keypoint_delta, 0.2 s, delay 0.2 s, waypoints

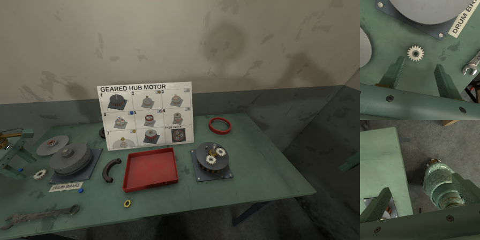R 390 253 81, 1 100 0, 22 -1 -98, 110. L -558 411 223, 0 100 -1, 32 -1 -95, 56. Base. Camera 487, 0 64 77, 100 0 0

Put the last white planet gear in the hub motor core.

R501501499498499501499501502 L499522499499500502499499502 B500500500
